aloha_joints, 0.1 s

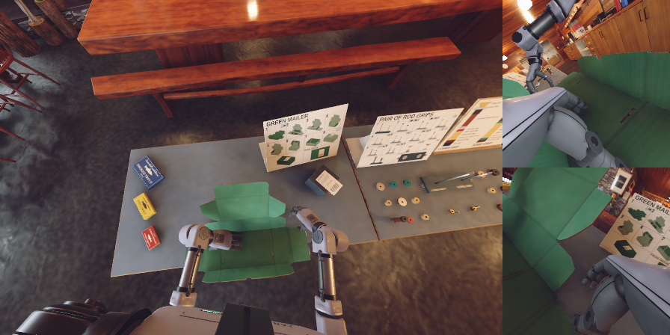R joints -23 5 110 36 -59 -37, 304 -199 833, -7 17 -98, 84 54 3, 52, tips 15 14 124, 23 80 126, 5 82 125, -14 81 122, -35 81 110. L joints -31 -6 110 39 -87 -96, 154 113 810, -6 -12 -99, 0 99 -12, 96, tips 46 29 112, 26 -105 125, 5 -108 125, -16 -106 122, -40 -102 103. Torso joints 606. Base. Head 8 68. Camera 216 8 1693, 36 5 -93, 14 -99 0
[-0.534, -0.104, 1.922, 0.677, -1.513, -1.683, 1.00, 0.046, 0.029, 0.112, 0.026, -0.105, 0.125, 0.005, -0.108, 0.125, -0.016, -0.106, 0.122, -0.040, -0.102, 0.103, -0.408, 0.092, 1.914, 0.630, -1.033, -0.648, 0.55, 0.015, 0.014, 0.124, 0.023, 0.080, 0.126, 0.005, 0.082, 0.125, -0.014, 0.081, 0.122, -0.035, 0.081, 0.110, 0.606, 0.000, 0.000, 0.000, 0.140, 1.194]

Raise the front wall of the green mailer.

[-0.534, -0.111, 1.901, 0.654, -1.500, -1.692, 1.00, 0.044, 0.025, 0.115, 0.026, -0.106, 0.125, 0.005, -0.094, 0.128, -0.016, -0.106, 0.122, -0.040, -0.103, 0.103, -0.407, 0.073, 1.902, 0.620, -1.028, -0.661, 0.53, 0.015, 0.015, 0.124, 0.024, 0.078, 0.126, 0.005, 0.081, 0.125, -0.014, 0.079, 0.122, -0.036, 0.083, 0.109, 0.605, 0.000, 0.000, 0.000, 0.137, 1.194]
